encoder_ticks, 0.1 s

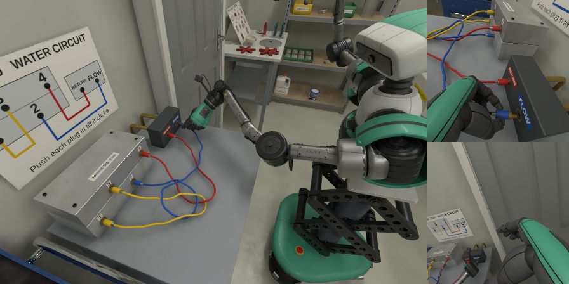R joints 96 65 -18 103 -82 84 -112, 446 -248 470, 24 82 -52, 97 -16 18, 96, tips 15 -12 123, 21 106 124, 4 106 125, -13 107 122, -28 104 102. L joints 81 5 -58 57 6 -102 151, 733 130 51, 72 2 -70, 18 -97 16, 3, tips 10 -34 124, 17 -59 125, 7 -45 62, -10 -44 56, -22 -42 51. Torso joints 190. Base. Camera 325 718 603, 31 -66 -68, -91 -41 -1
3138,2784,1848,3220,1116,3007,772,96,15,-12,123,21,106,124,4,106,125,-13,107,122,-28,104,102,2974,2105,1389,2694,2115,892,3767,3,10,-34,124,17,-59,125,7,-45,62,-10,-44,56,-22,-42,51,190,0,0,2048

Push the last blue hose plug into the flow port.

3137,2783,1848,3220,1116,3007,772,96,15,-12,123,21,106,124,4,106,125,-13,107,122,-28,104,102,2973,2107,1389,2694,2115,896,3766,0,13,-43,122,18,-48,122,7,-45,63,-10,-44,56,-22,-42,51,190,0,0,2048
